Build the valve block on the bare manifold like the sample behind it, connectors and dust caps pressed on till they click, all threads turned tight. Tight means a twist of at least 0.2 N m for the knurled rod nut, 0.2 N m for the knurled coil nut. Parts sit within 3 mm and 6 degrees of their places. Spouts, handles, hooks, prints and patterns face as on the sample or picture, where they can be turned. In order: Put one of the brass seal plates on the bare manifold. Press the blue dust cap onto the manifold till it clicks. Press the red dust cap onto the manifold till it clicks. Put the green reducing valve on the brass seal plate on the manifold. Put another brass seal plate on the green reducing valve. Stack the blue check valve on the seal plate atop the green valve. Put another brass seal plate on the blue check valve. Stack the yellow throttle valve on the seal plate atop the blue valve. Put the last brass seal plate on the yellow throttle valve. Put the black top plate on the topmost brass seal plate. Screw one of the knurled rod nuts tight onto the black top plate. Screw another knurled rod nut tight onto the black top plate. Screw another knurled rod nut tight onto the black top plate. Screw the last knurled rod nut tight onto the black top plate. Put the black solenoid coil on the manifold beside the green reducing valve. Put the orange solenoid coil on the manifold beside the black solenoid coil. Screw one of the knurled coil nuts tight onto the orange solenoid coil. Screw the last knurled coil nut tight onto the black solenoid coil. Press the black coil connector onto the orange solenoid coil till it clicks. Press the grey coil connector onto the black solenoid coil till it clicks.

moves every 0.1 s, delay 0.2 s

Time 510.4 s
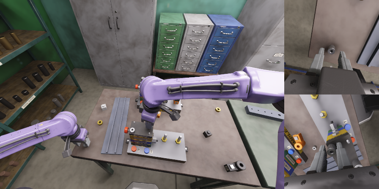C548 R509621314501600500473500404026e587546293 L424659305500600500600500497037e367580248

R500500500499428500500e507531507
R500500500500428500500
R500500500500428500500e502530506
R500500500500428500500
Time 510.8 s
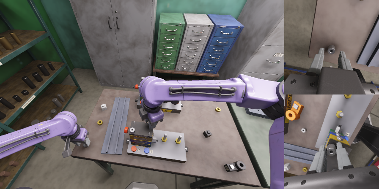C548 R509621314500600500551499414026e590556295 L424659305500600500600500497037e367580248

R500500500500428500500e502530504
R501501500500428500500
R500501500499428500500e500531503
R500500500499428500500
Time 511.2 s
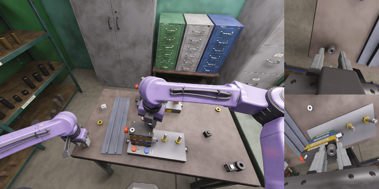C548 R509621314501600500598499478026e591566297 L424659305500600500600500497037e367580248

R500500500499428500500e496531502
R500500500500428501500
R500500500500428501500
R500500500500428501500e496530499
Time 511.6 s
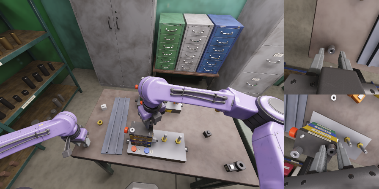C548 R509621314501600499583500555026e590575298 L424659305500600500600500497037e367580248

R500500500500428500500
R500500500500428500500e491529499
R500500500500432500500
R500501500500450500500
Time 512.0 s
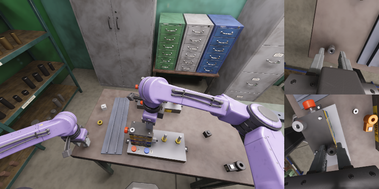C548 R509621314500600500517500598026e589585298 L424659305500600500600500497037e367580248

hold
hold
R500500500500497500474
hold
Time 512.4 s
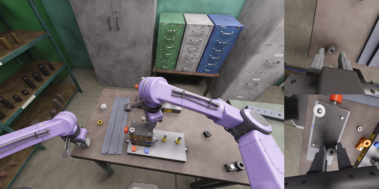C548 R509621314500600500465500594026e587591297 L424659305500600500600500497037e367580248

hold
hold
R500500500500504500500
R500500500500522500500e502493501
R500500500500543500500
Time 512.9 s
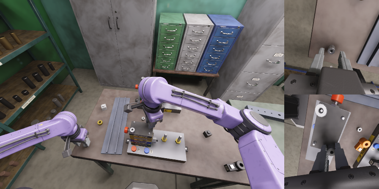C548 R509621314500600500464500593019e587591297 L424659305500600500600500497037e367580248

R500500500500560500500e506476502
R501500500500567500500e508473501
R501500500500570499500e506473501
R501500500500570499500
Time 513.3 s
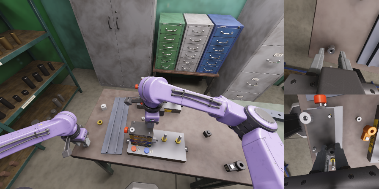C548 R508621314500600500510500600019e588587298 L424659305500600500600500497037e367580248

R501500500500571499500e505472500
R501500500500571499500
R500500500500571499500e503472499
R500500500500570499500
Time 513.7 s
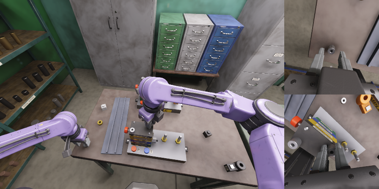C548 R509621314500600500578500563019e590579298 L424659305500600500600500497037e367580248

R500500500500570499500e500471498
R500500500500571499500
R500500500500571499500e498472497
R500500500500571499500
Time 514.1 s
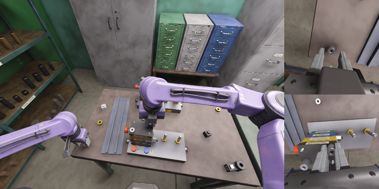C548 R508621314500600500599500489019e591569297 L424659305500600500600500497037e367580248

R500500500500570499500e496473496
R500500500500570499500
R500500500500571499500e495472494
R500500500500571499500
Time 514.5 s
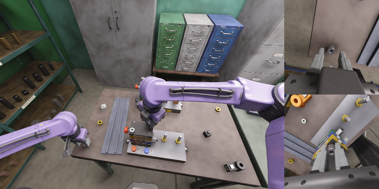C548 R508621314500600500562500422019e590560296 L424659305500600500600500497037e367580248

R500500500500571499500e493472493
R500500500500571499500
R500500500500571499500e491472491
R500500500500570499500
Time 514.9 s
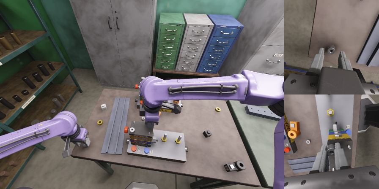C548 R509621314500600500488500401019e588551294 L424659305500600500600500497037e367580248

R500500500500570499500e488471489
R500500500500570499500e487471489
R500500500500571500500
R500500500501571499500e483471486
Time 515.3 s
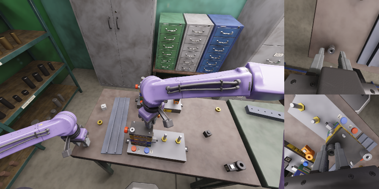C548 R509621314500600499421500439019e585541291 L424659305500600500600500497037e367580248

R500500500501571499500
R500500500501571499500e479472484
R500500500500571499500
R500500500500571499500e475473481
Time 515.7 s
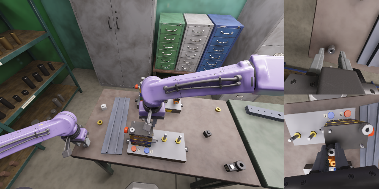C548 R508621314500600499401500514019e580532286 L424659305500600500600500497037e367580248

R500500500500570499500
R501500500500567499500e473477480
R501500500501548499500
R501500500501527499500
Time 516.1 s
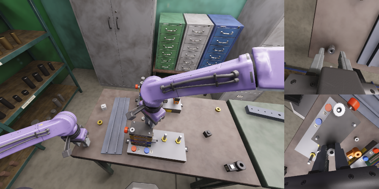C548 R508621314500600499440500580019e572523280 L424659305500600500600500497037e367580248

hold
hold
R501500500500501500500
hold
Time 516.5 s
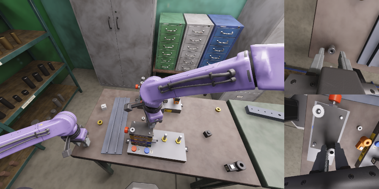C548 R509621314500600500469500595019e567519277 L424659305500600500600500497037e367580248

R501500500500500500510
R501500500500500500507
hold
hold
R499499500500488500500
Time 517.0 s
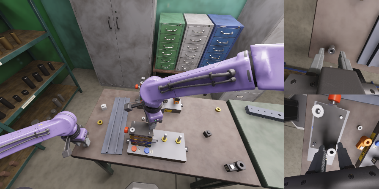C548 R509621314500600500470500595026e567519276 L424659305500600500600500497037e367580248

R499499500500467500500e514511511
R500500500500447500500
R501500500500436500500e527524520
R501500500500431500500
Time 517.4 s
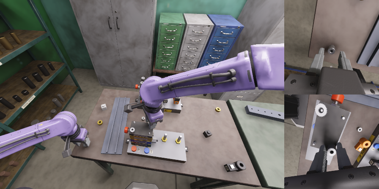C548 R509621314500600500458500591026e569520278 L424659305500600500600500497037e367580248

R500500500500430500500e526529520
R500500500500430500500
R500500500499430500500e521531517
R500500501499430500500
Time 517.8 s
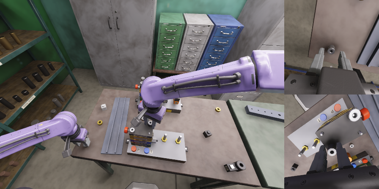C548 R509621314500600500408500539026e577528284 L424659305500600500600500497037e367580248

R500500501499430500500e517531515
R500500500500430500500
R500500500500430500500e515530512
R500500500500429500500
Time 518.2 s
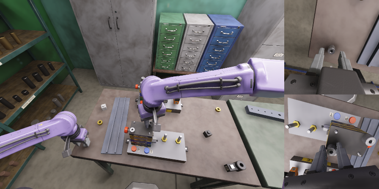C548 R509621314501600499407500462026e583537289 L424659305500600500600500497037e367580248

R500500500499429500500e511531510
R500500500500429500500
R501501500500430500500e509530508
R501500500500430501500
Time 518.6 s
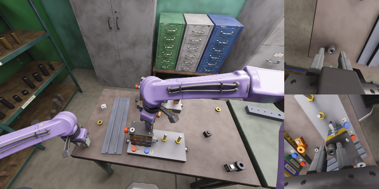C548 R509621314501600500462500407026e587547293 L424659305500600500600500497037e367580248

R500500500499430500500e506530507
R500500500500429500500
R500500500500429500500e502530506
R500500500500429500500
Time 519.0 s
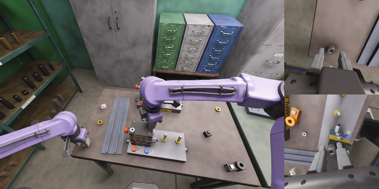C548 R509621314500600500539500408026e590556295 L424659305500600500600500497037e367580248

R500500500500430500500e502529504
R500501500500430500500
R500501500500430500500e500530503
R500500500499429500500
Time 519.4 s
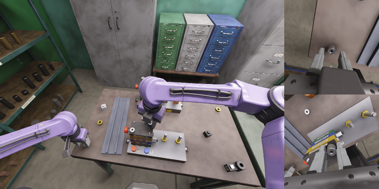C548 R509621314501600500593499463026e591565297 L424659305500600500600500497037e367580248

R500500500499429500500e497529502
R500500500499429500500
R500500500500430501500e497530500
R500500500500430501500
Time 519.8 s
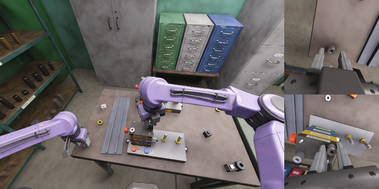C548 R509621314501600500591500541026e590574298 L424659305500600500600500497037e367580248

R500501499500430500500e495530499
R500500500500429500500
R500500500500429500500e492530498
R500500500500441500500
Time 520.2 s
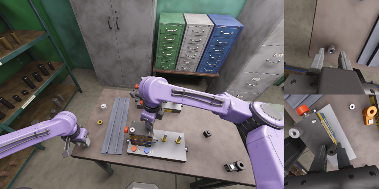C548 R509621314500600500536500593026e589583298 L424659305500600500600500497037e367580248

R501500500500463500500
R500500500500482500500
hold
R500500500500498500474
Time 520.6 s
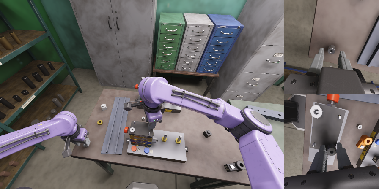C548 R509621314500600500469500595026e587591297 L424659305500600500600500497037e367580248

hold
hold
hold
R500500500500513500500
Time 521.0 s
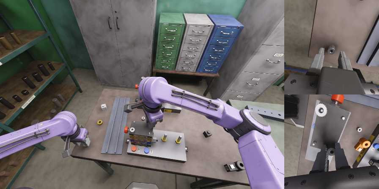C548 R509621314500600500464500593019e587592297 L424659305500600500600500497037e367580248

R500500500500534500500e505487501
R500500500500554500500
R500500500500566500500e506474502
R500500500500571500500
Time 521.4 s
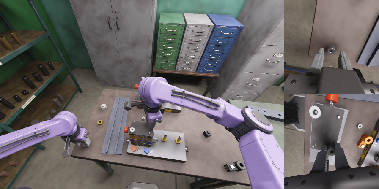C548 R509621314500600500483500599019e587590297 L424659305500600500600500497037e367580248

R500500500500572499500e506471501
R500500500500572499500
R500500500500572499500e503472500
R500500500500573499500
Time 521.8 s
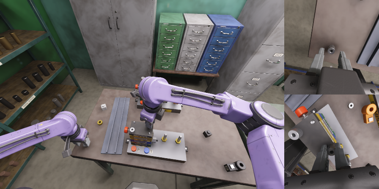C548 R508621314500600500558500582019e589581298 L424659305500600500600500497037e367580248

R500500500500573499500e503471498
R500500500500573499500
R500500500500572499500e501471497
R500500500500572499500e499473497
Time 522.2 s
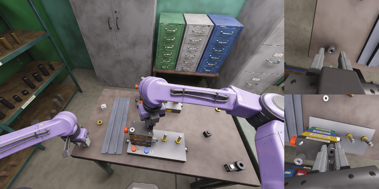C548 R508621314500600500599500514019e590572298 L424659305500600500600500497037e367580248

R500500500500572499500
R500500500500572499500e497472496
R500500500500573499500
R500500500500573499500e495470494
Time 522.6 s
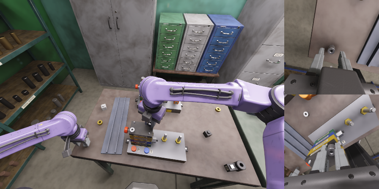C548 R508621314500600500579500438019e590563296 L424659305500600500600500497037e367580248

R500500500500573499500e495470493
R501500500500572499500
R501500500500572499500e492471492
R501500500500572499500
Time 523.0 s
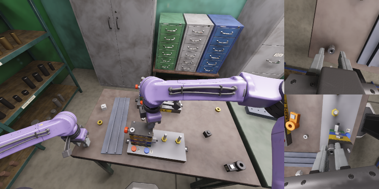C548 R508621314500600500509500400019e589554295 L424659305500600500600500497037e367580248

R500500500500573499500e489472491
R500500500500573499500
R500500500500573499500e486471488
R500500500500572499500
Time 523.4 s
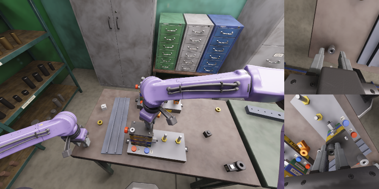C548 R509621314500600500434500425019e586544292 L424659305500600500600500497037e367580248

R500500500500572499500e483471486
R500500500500572499500
R500500500501572499500e479471484
R500500500501572499500
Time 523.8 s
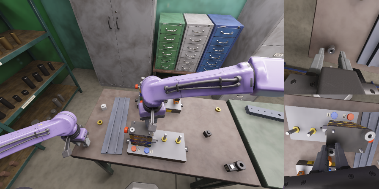C548 R508621314500600499400500496019e581534288 L424659305500600500600500497037e367580248

R500500500501573499500e474472481
R500500500500561499500
R500500500500539499500
hold
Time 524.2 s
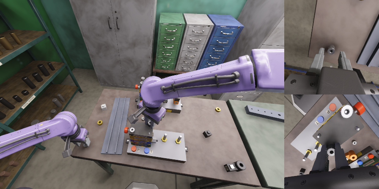C548 R508621314500600500428500570019e574525282 L424659305500600500600500497037e367580248

hold
hold
hold
R500500500500500500510
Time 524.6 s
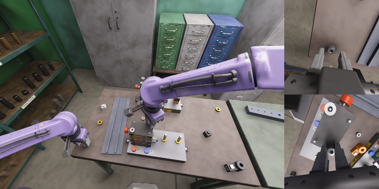C548 R509621314500600500447501585019e570522279 L424659305500600500600500497037e367580248

R500500500500500500507
hold
hold
R501500500500496500500
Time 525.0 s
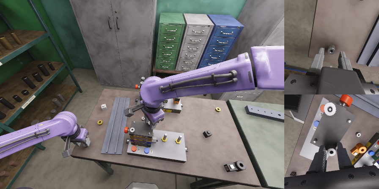C548 R509621314500600500447500585026e570522279 L424659305500600500600500497037e367580248

R501500500500478500500
R500500499500457500500e517516512
R500500499500441500500
R500500500500434500500e525527519
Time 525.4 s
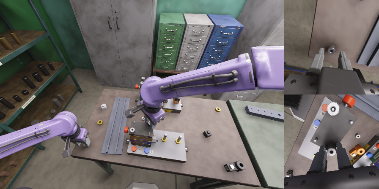C548 R509621314500600500437500578026e571522280 L424659305500600500600500497037e367580248

R501500501500432500500
R500500501500431500500e522530517
R500500500500431500500
R500500500499430500500e518531514
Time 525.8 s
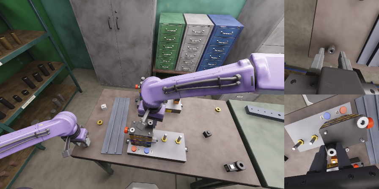C548 R509622314500600500401501517026e578530285 L424659305500600500600500497037e367580248

R500500500499430500500
R500501500500430500500e514531513
R500500500500431500500
R501500500500431500500e511530510
